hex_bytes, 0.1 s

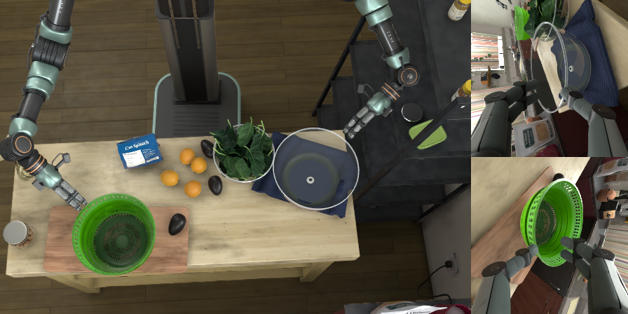R -465 1560 416, 56 68 -47, 52 -73 -44, 35, tips 0 -27 145, 12 25 147, -12 25 147. L 357 1570 640, -66 45 -60, 33 89 30, 34, tips 0 26 146, 12 -25 147, -12 -25 147. Camera 2655, 0 94 33, 100 0 0

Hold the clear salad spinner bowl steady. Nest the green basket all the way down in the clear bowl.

8027D3841800800800CD98008008008008008008008008007F4835822800800800CD88007A67E68008457EC8008457EC
